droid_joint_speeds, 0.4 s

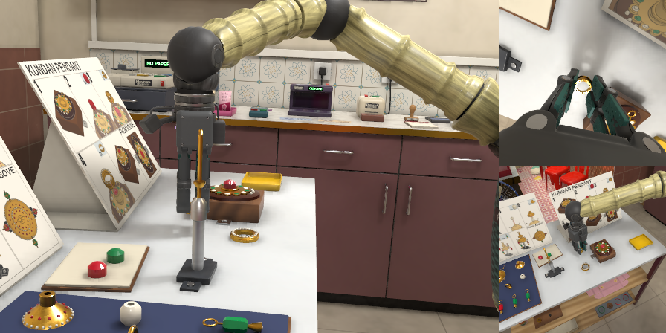R joints 121 12 65 87 -58 -76 -125, 754 109 906, 0 0 -100, 17 -99 0, 26. Torso joints 435. Camera 641 962 1152, 2 -98 -21, -100 -3 4

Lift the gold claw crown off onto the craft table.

[-0.06, -0.03, -0.06, 0.02, -0.04, 0.10, 0.02, 0.82, 0.000]
